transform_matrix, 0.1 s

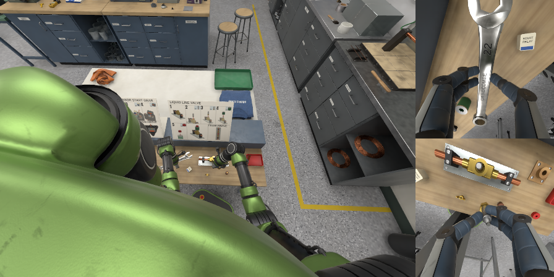R 343 82 930, 0 1 -100, 76 -65 0, 5, tips 0 -11 144, 12 9 145, -12 12 146. L 240 371 874, 8 14 -99, -58 -80 -16, 17, tips 0 17 145, 12 -17 146, -12 -16 146. Base. Head 29 63. Camera 87 31 1818, 40 22 -89, 48 -88 0
right matrix: 0.647 0.762 0.003 0.343 0.762 -0.647 0.007 0.082 0.007 -0.002 -1.000 0.930; gripper: 0.005; thumb: 0.000 -0.011 0.144; index: 0.012 0.009 0.145; middle: -0.012 0.012 0.146
left matrix: 0.810 -0.581 0.085 0.240 -0.587 -0.798 0.135 0.371 -0.011 -0.159 -0.987 0.874; gripper: 0.017; thumb: 0.000 0.017 0.145; index: 0.012 -0.017 0.146; middle: -0.012 -0.016 0.146
base: 0.000 0.000 0.000
head: 0.497 1.101

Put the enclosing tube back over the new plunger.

right matrix: 0.475 0.880 0.001 0.351 0.880 -0.475 0.006 0.094 0.006 -0.003 -1.000 0.945; gripper: 0.000; thumb: 0.000 -0.001 0.140; index: 0.012 0.003 0.143; middle: -0.012 0.000 0.141
left matrix: 0.810 -0.581 0.085 0.240 -0.587 -0.798 0.136 0.371 -0.011 -0.160 -0.987 0.875; gripper: 0.002; thumb: 0.000 -0.010 0.132; index: 0.012 0.007 0.135; middle: -0.012 0.008 0.134
